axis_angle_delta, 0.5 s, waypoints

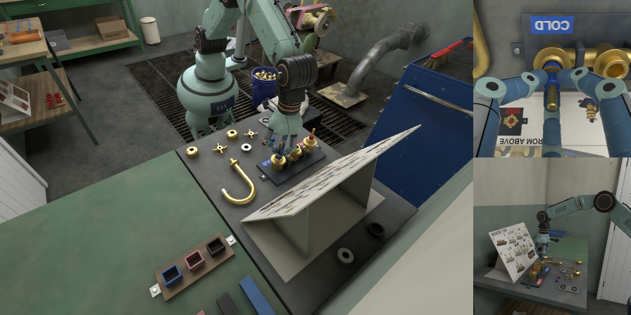R 580 -119 105, -1 -1 -100, 51 86 -1, 11, tips 0 -14 146, 12 7 146, -12 7 146. Base. Camera 920 -522 600, -57 39 -72, 57 82 0

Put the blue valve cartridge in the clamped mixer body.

position: 0.0 0.0 -1.3; gripper: 0.0; thumb: 0.0 0.7 -0.3; index: -0.9 -0.5 -0.5; middle: 0.8 -0.4 -0.4
base: 0.0 0.0 0.0
